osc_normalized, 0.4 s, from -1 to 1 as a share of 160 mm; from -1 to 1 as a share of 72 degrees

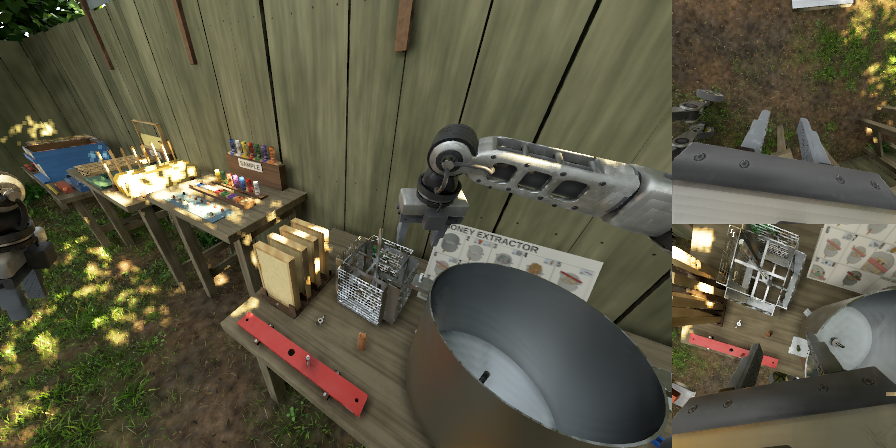R 432 -334 398, 23 -10 -97, -41 -91 0, 62. L 557 386 359, -4 26 -97, 99 13 0, 40. Base. Head -20 32. Camera 124 -31 686, 79 -29 -53, -35 -94 0

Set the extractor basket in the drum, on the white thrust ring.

[0.000, 0.000, 0.000, 0.000, 0.000, 0.000, -0.12, 0.001, -0.002, 0.000, 0.000, 0.000, 0.000, 0.27, 0.075, -0.010, -0.205, 0.000, 0.000]
